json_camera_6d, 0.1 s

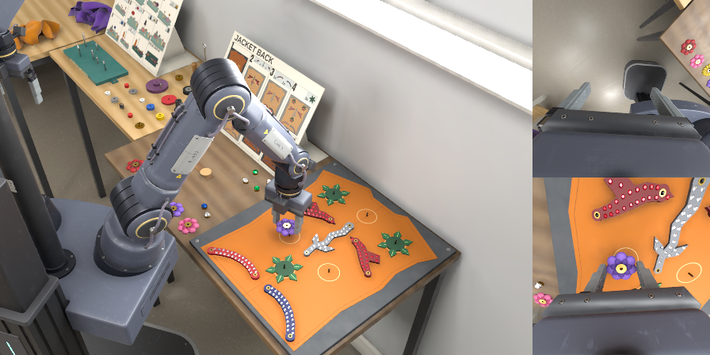R 53 118 1395, -1 74 68, 83 38 -41, 54. L -667 -222 1465, 0 74 67, 96 20 -21, 110. Base. Camera 1086, 0 -74 -68
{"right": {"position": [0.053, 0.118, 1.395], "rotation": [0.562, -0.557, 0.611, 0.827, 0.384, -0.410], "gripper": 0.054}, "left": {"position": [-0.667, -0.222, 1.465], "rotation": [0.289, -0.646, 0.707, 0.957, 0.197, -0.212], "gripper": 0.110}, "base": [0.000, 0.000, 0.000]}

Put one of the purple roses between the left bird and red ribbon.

{"right": {"position": [0.062, 0.125, 1.393], "rotation": [0.562, -0.559, 0.610, 0.827, 0.381, -0.414], "gripper": 0.044}, "left": {"position": [-0.667, -0.222, 1.465], "rotation": [0.289, -0.646, 0.706, 0.957, 0.197, -0.212], "gripper": 0.110}, "base": [0.000, 0.000, 0.000]}
